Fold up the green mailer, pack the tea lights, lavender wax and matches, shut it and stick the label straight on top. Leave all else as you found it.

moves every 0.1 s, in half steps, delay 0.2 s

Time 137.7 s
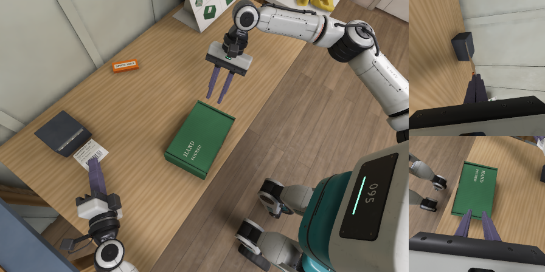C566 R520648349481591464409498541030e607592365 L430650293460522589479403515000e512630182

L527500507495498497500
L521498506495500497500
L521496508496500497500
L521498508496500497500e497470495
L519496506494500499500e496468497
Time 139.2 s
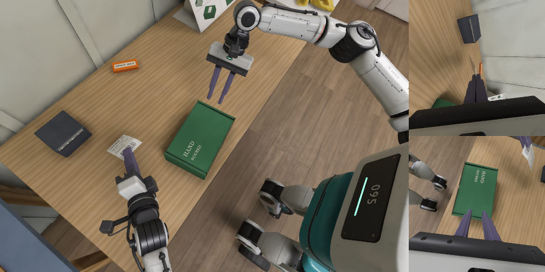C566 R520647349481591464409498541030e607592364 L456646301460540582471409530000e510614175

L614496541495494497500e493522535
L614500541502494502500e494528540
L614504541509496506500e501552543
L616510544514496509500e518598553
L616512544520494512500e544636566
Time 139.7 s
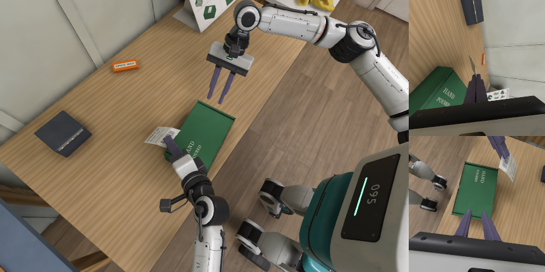C566 R520647349481591464409498541030e607592364 L486645311455543578468411532000e509621182

L616512544522494513500e574656570
L599508536520494512500e590642561
L574506527516496509500e589608544
L545504517511498506500e563564523
L519502506e529526508
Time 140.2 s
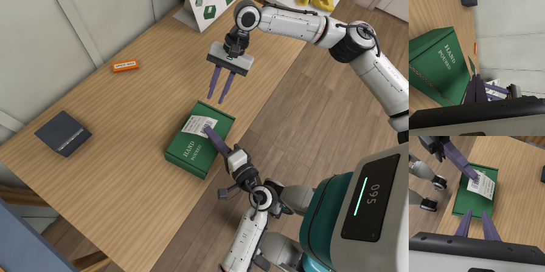C566 R520647349481591464409498541030e607592364 L515647321448525582476404514000e524654199

hold
hold
hold
L500508502
L500516502e517514495
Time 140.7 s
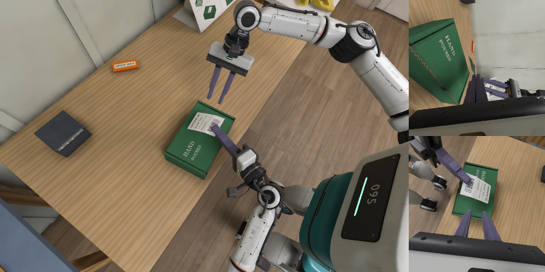C566 R520647349481591464409497541030e607592364 L519648323447521582478403511000e532663202

L498524502e530524492
R496500497 L498530502
R485506483500502500500 L502532500
R469516463 L504530499
R451526441500504500500 L505530497
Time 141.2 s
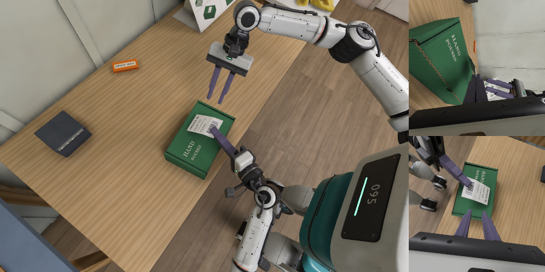C566 R519647348481591464409497541030e607592364 L519653323447521582478403511000e537666200

R439534430500506500500e446512456 L509528496e525516489
R449540441498504498500e451514458 L507526495e529518489
R467542461498502498500 L505524497e526516491
R485548483498502498500 L502520498e518510493
R495548495499502496500 L502514500
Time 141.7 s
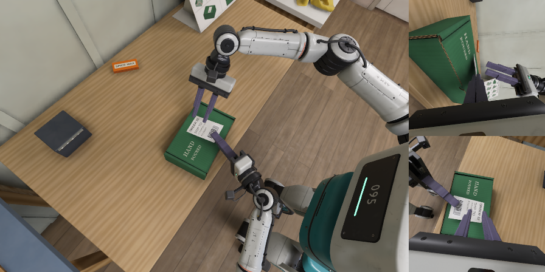C566 R507656333482591464410499544030e595595355 L520661322447521582478403511000e542670197

R500540502
R500528500498500500500
R500518500
R500516500
hold
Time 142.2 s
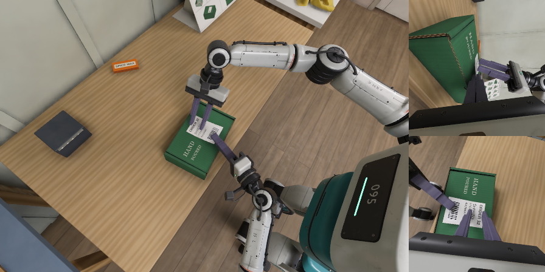C566 R505665332483591462411502545030e592601352 L521663322447521582478403511000e545672196

hold
L502496500
L502492500500500500513
hold
hold
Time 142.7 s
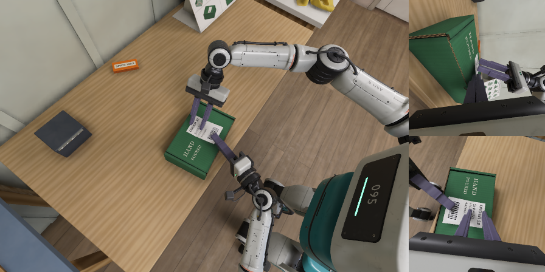C566 R505665332483591462411501545030e592601352 L521663322447521582478403511000e545672196

hold
hold
hold
L504500499
L504498491
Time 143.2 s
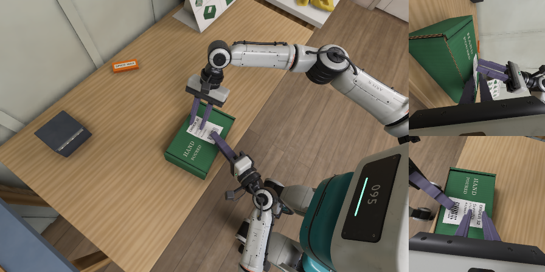C566 R505665332482591462411501545030e592601352 L521662322447521582478403511013e545672196

R500516500500500498500 L508494481
R500516500505500505500 L516490471
R502514500508500512500 L524488464
R504504499503500505500 L520490469e505498475
R507496497499500496500 L513490478500500500537e498496481
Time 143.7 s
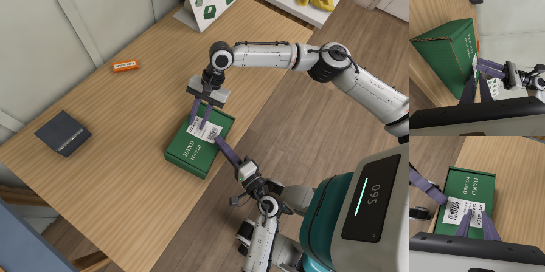C566 R505665332479591465411497545030e593601354 L524660317447521582478403511013e546672193

R518492491497500493500 L502474482e491494492
R527490487 L497454483e481490502
R520506492497500495500 L490426480e467482512
R509520496495498493500 L485410474e457476520
R503518496 L486422477e462476519
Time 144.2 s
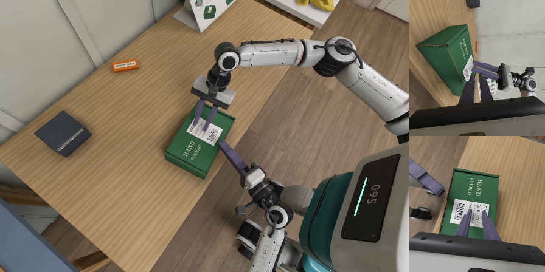C566 R509664330480591464411498545030e597599358 L526652311447521582478403511026e544671189

R500514498500500498500 L491444484e472482517
R500516498505500505500 L495472493e486492509
R500514498508500512500 L498492498
R503504496503500505500
R507494495497498495500
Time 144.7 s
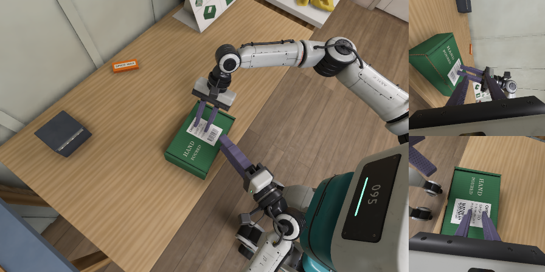C566 R510666330479591465411496545030e598600358 L524637306447521582478403511050e536665194

R518490489
R525492487498500498500e520488514 L500500500
R520506492497500495500e507494506
R509520496496500491500
R502520498
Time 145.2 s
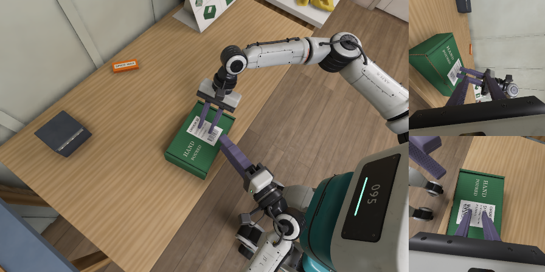C566 R514664328480591464411498545030e601598361 L524636306447521582478403511050e536665194

R500514498500500498500
R500514498505500507500
R502512498507500514500
R502504498503498505500
R507494495497498493500
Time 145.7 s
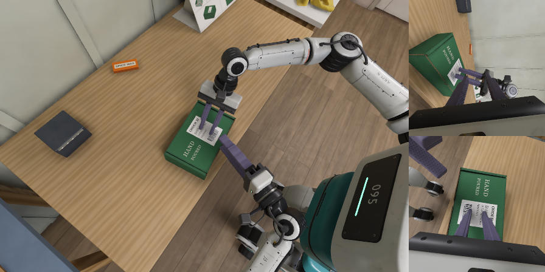C566 R514666328478591465411496545030e602598361 L524636306447521582478403511050e536665193

R518490491
R525490487498500498500
R520508490497500495500
R509522496495500493500
R502518498497500493500
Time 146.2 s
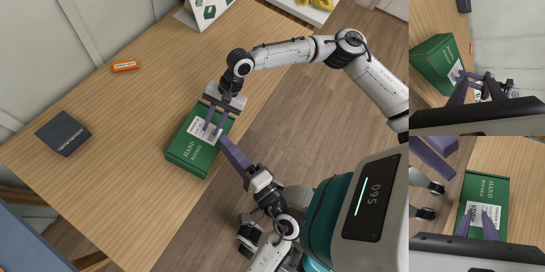C566 R518664326480591464411498545030e605597364 L524636306447521582478403511050e536665193

R500514500500500498500
R500514500505500507500
R502514500507500514500e520490514
R502508498e513494509
R502504498
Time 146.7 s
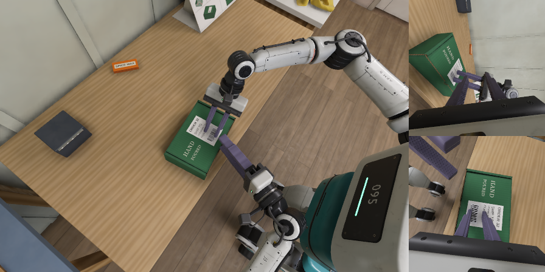C566 R519666326478591465411496545030e606598364 L524636306447521582478403511050e536665193

R500494500499498496500
R502482500497500493520
R504472509497500495500
R510466520
R519450538
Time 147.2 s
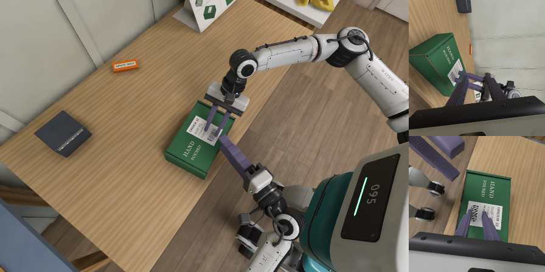C566 R519663326479591465411497545030e607597365 L523637306447521582478403511050e536666194

R525432550e532466515
R529424557
R528428555
R522446541
R515464527
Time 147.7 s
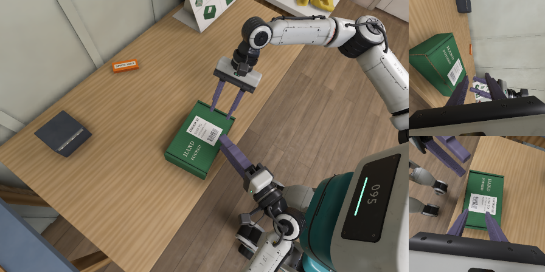C566 R525647338479591464411497545050e613590368 L523636306447521582478403511050e536665193

R507482514
hold
hold
hold
hold
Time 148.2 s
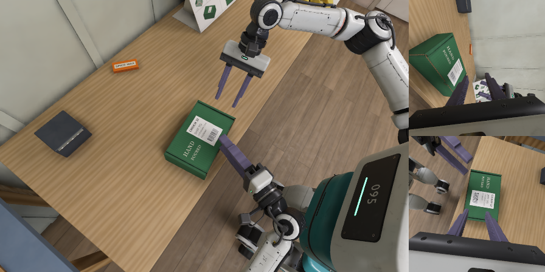C566 R528640343480591464411498545050e616588369 L523637306447521582478403511050e536665193

hold
hold
hold
hold
hold
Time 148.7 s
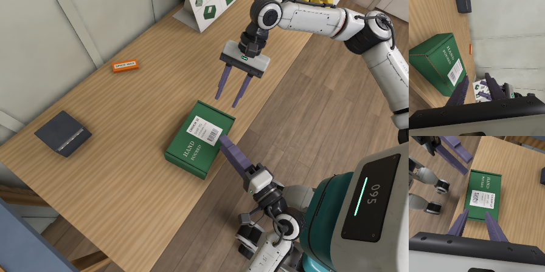C566 R528640343480591464411498545050e616588369 L523637306447521582478403511050e536665193

hold
hold
hold
hold
hold
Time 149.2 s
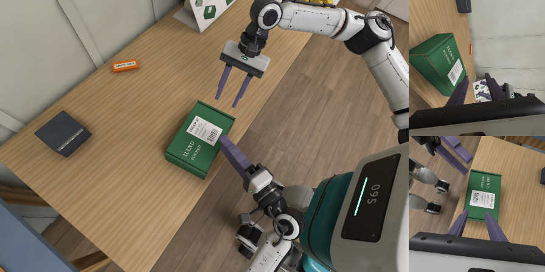C566 R528640343480591464411498545050e616588369 L523637306447521582478403511050e536665193

done
